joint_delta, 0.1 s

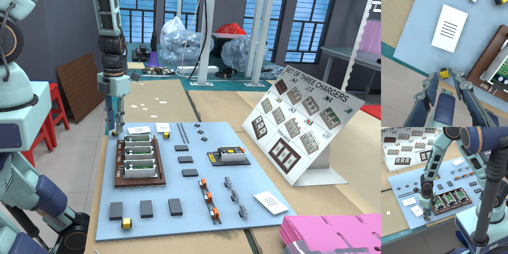R joints -32 33 13 133 -27 16 27, 279 240 49, 0 0 -100, 67 -74 0, 30. Torso joints 350. Base. Camera 290 -722 489, 24 88 -41, 97 -23 8

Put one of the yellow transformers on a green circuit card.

R492506492500497492505500 B500500500
